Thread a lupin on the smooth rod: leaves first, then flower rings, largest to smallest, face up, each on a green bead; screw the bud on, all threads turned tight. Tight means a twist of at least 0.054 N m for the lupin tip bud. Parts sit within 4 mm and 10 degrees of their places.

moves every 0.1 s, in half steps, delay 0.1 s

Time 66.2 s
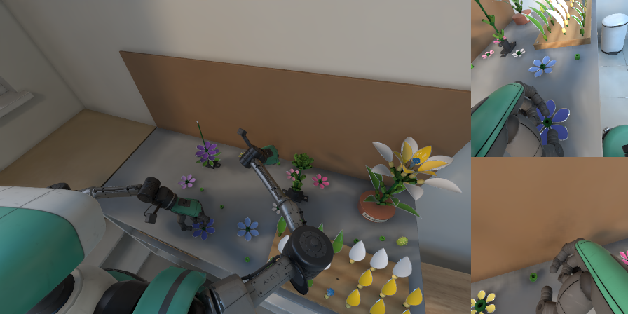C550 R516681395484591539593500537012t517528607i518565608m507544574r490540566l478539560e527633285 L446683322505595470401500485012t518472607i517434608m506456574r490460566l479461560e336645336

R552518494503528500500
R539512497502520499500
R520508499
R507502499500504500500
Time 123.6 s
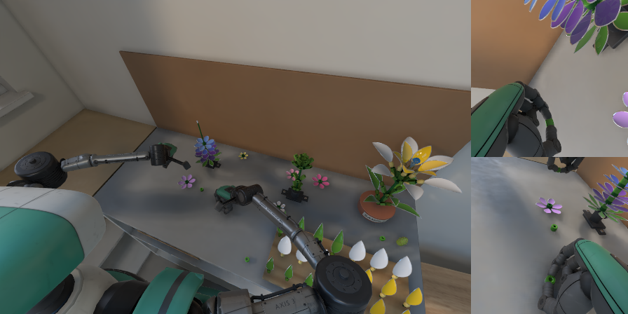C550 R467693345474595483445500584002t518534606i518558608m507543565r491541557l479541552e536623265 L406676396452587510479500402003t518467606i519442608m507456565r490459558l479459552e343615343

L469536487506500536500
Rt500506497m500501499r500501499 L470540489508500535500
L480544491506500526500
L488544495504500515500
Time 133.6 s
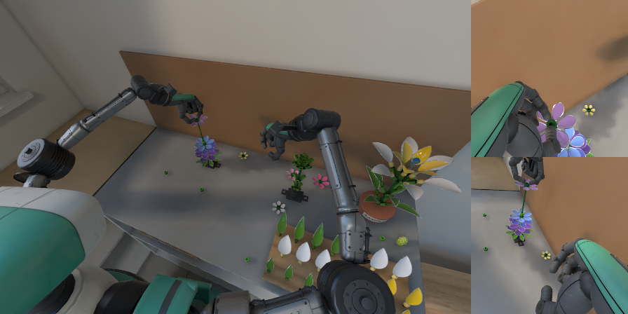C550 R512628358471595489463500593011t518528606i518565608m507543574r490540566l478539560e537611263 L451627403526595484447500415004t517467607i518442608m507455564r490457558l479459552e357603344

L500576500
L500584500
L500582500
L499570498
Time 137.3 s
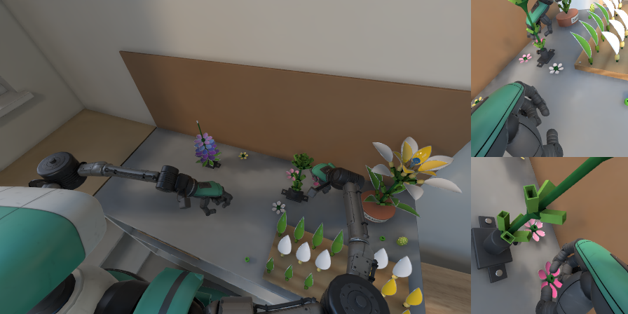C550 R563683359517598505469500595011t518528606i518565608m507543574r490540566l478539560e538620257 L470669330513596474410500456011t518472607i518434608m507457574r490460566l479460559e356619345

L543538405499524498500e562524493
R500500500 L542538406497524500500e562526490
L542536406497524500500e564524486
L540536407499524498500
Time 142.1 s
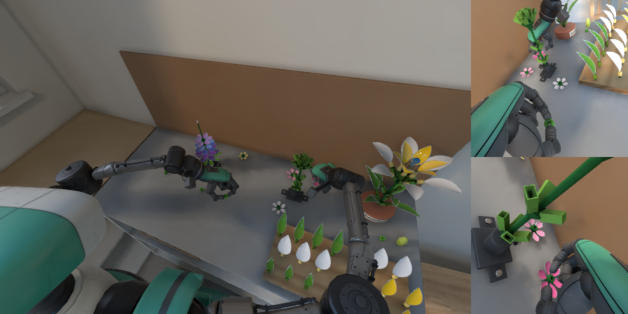C550 R563683359517598505469500595011t518528606i518565608m507543574r490540566l478539560e538620257 L475657341513595472409500460003t517467606i518442608m507455562r490457556l478458551e364628344

L469438588500484500500e481466505
L469438588500484500500e483464504
L466438588500484500500
L466438588500484500500
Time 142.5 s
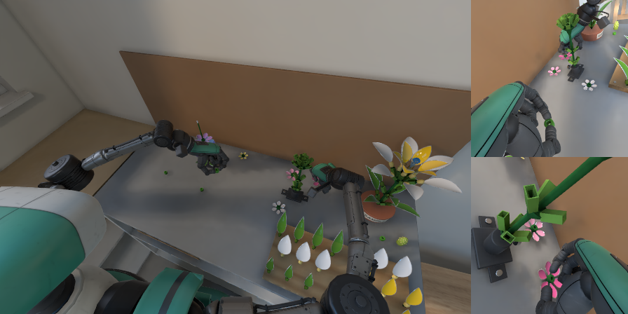C550 R563683359517598505469500595011t518528606i518565608m507543574r490540566l478539560e538620257 L468645359516595473414500449003t517467606i518442608m507455562r490457556l478458551e359622345

L466438588500484500500
L467438586500484500500
L466440588501484502500
L464444592501482502500
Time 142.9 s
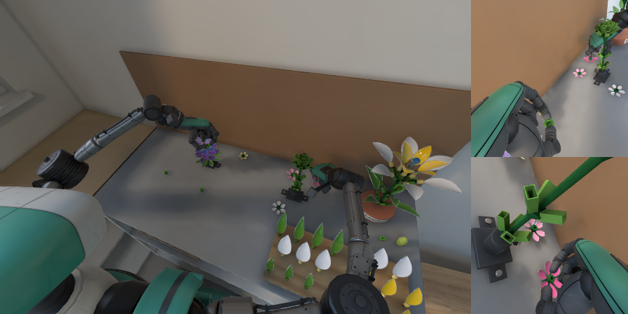C550 R563683359517598505469500595011t518528606i518565608m507543574r490540566l478539560e538620257 L460631379519595475421500439003t517467606i518442608m507455562r490457556l478458551e359614345

L462454593503482500500
L460466593502482499500e514468499
L464482582502486499500
L471496563500488500500
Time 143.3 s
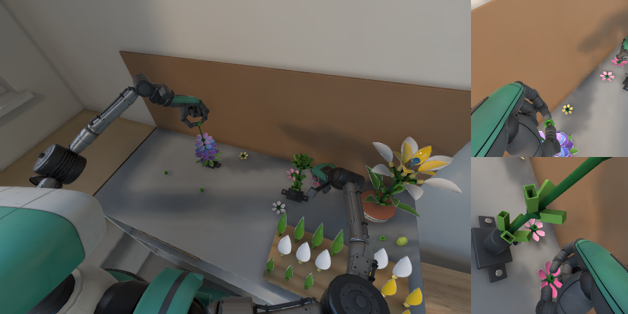C550 R563683359517598505469500595011t518528606i518565608m507543574r490540566l478539560e538620257 L454624396521595477428500431003t517467606i518442608m507455562r490457556l478458551e362609344

L484506537
L493504516
hold
L500500500
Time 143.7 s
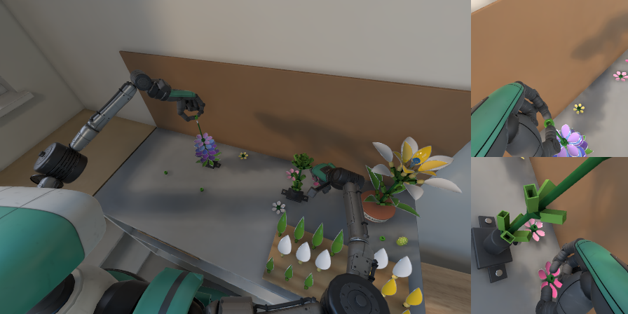C550 R563683359517598505469500595011t518528606i518565608m507543574r490540566l478539560e538620257 L451624403522595478430500428003t517467606i518442608m507455562r490457556l478458551e364608344

hold
R501500502 L500502500
R510510515 L502508499
R518522532 L502514499
R523530541 L500520500
R523530541 L498522501
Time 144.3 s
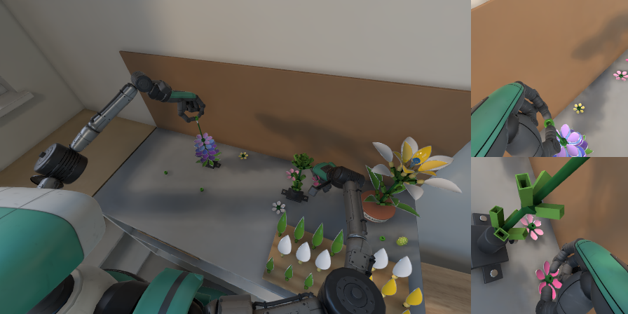C550 R566686363516599505469501595011t518528606i518565608m507543574r490540566l478539560e537622265 L451626403522595478431500428003t517467606i518442608m507455562r490457556l478458551e363609344

R516526526 L499532498
R507522512t500503500i500497500 L499546498
R501514502t499505500i500495500 L499566498
R500506500i500495500 L500578500500498500500
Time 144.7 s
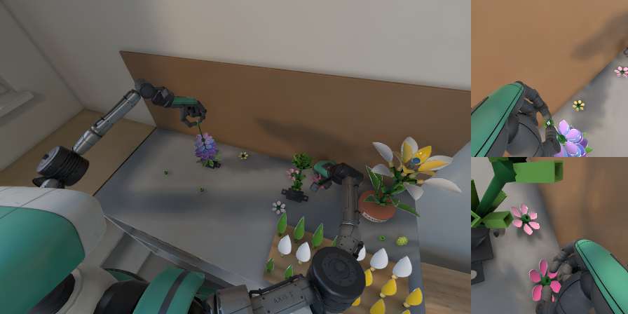C550 R569691368516599505469501595010t518529606i518565608m507543574r490540566l478539560e535624270 L451633403522595478430500428003t517467606i518442608m507455562r490457556l478458551e362613345

Rt500503500i501495500 L500578500e483534501
Ri501495500 L500566500
Rt500499500i500499500 L500546500
Rt500500499i500498498r500500499l501500499 L500528500
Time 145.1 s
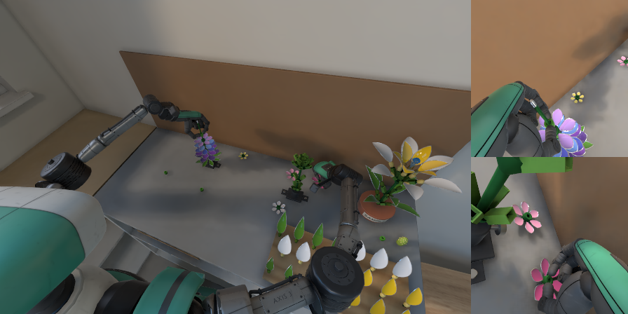C550 R569692368517598505469500595004t517533607i519559609m507543574r490540566l478539560e535625270 L451649403522595478431500428003t517467606i518442608m507455562r490457556l478458551e358621345

Rt500502498i500497498m500500498r500500497l501501498 L499512498
Rt501504498i501496498m500500497l501500497 L499504498
Rm500500497r500500497
Rt501504498i501494497m500500497r500500497l500500497
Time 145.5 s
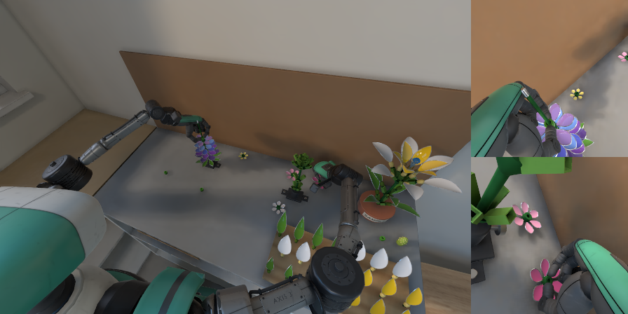C550 R569692368517598505469500595003t518533606i518559608m507543572r490540563l479539558e535625270 L451652403522595479431500428003t517467606i518442608m507455562r490457556l478458551e358622345

Rt501505498m500500497
Rt500506498i501493497m500500497r500501497l500501498
hold
R496490498501500502500t501507497i502492496m500500497r500501498l500501498 Lt501497499i501504498
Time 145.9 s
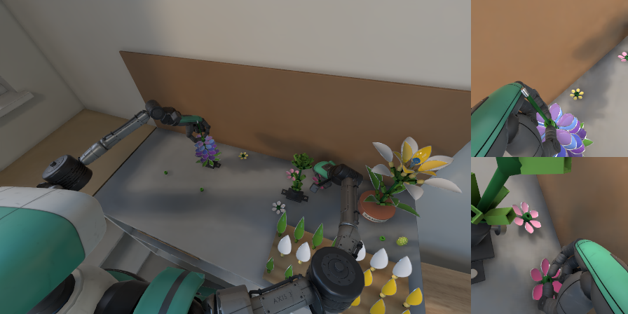C550 R569692368517598505469500595003t518533606i518559608m507543568r490540560l479540555e535625270 L451652403522595478431500428003t517467606i518442608m507455562r490457556l478458551e358622345

R492474494t501508496i502491495m500500497r500501498l500501498 Lt500501500i500501500
R480454485500502500500t500507496i501492496r500501498l500501498 Li500499500
R461438475500506500500t500507496m500501498r499501498l500501498 Lt500502500i500498500
R456422472 L495492504t500502500i500497500
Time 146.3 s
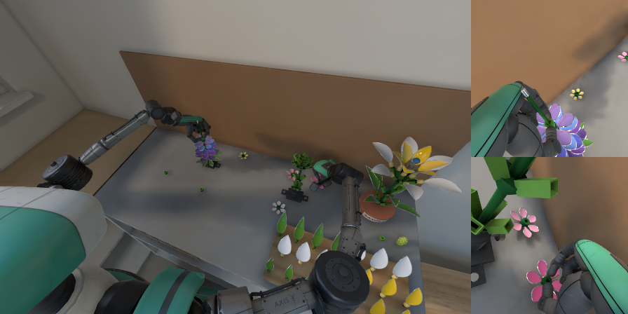C550 R567687367516599505470500595003t518533607i519558608m507543565r490541558l478541553e536623267 L451652403522595478431500428005t518468607i518441608m507455562r490457556l478458551e358622345

R467408478500500500500t501508496i502491496m500501498r500501499e508468460 L485480513t500503501i500497500
R482396497m500501499r500501499 L470472514t500504500i499494500m500501504r500502504l501502502
R491390515498494501500i502491495 L454472507t500502500m500502507r500501503l500501503
R490394529498492501500 L444484479499498498500m500501508r500502507l501502506
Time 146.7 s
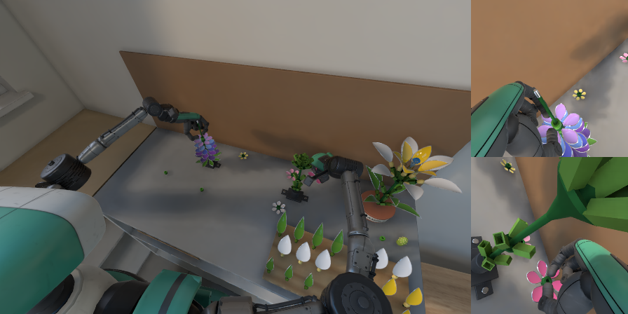C550 R560669363517598505471500596004t518533607i519558609m507545563r490542556l478541551e538617258 L448648405522595478431500428010t518471607i518437608m507455563r490457557l478459552e357620345

R482394538 L437490445m499500506r500500504
R469396541500496500500 L446508418499498498500i500500499m499500505r500500504l500500503
R458400540 L461530402r500500502l500500502e408522477
R445410537500498500500e487466541 L484554402m500500502r500500502e430524477
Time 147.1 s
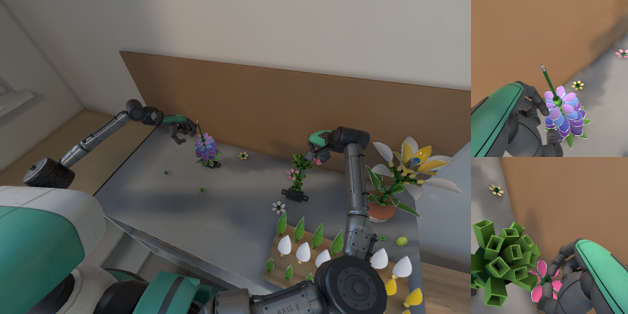C550 R557648370516599506467500594004t518533607i519558609m507545563r490543556l478541551e536613266 L437647396523595479432501426012t518472607i517434608m506456572r490458563l479461557e341623343

R431422536 L503572409497500500500
R417436534 L516586419r500501501l501500501
R404452532500504500500 L523592427498500501500r500501501
R398464527 L528594433
